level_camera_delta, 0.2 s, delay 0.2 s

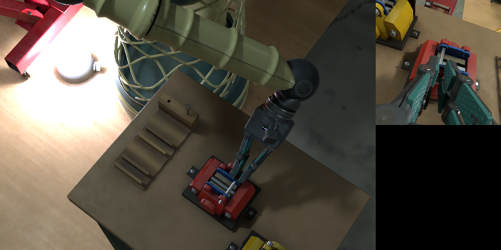R 113 1136 389, -44 68 -59, -81 -1 59, 10. Camera 1226, -1 92 40, 100 1 0

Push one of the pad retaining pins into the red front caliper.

R500500500500500500512
